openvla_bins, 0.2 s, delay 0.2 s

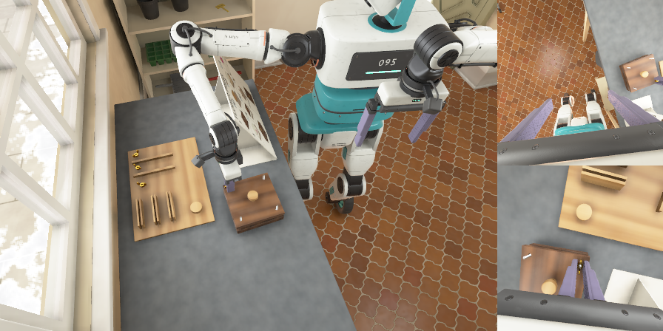R -63 66 1018, 1 57 82, -35 -77 53, 14. L 343 -68 773, 1 56 83, -100 7 -4, 128. Base. Camera 1769, -1 -56 -83

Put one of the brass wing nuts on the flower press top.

128 128 128 128 177 197 0 128 128 128 128 128 128 255 128 128 128
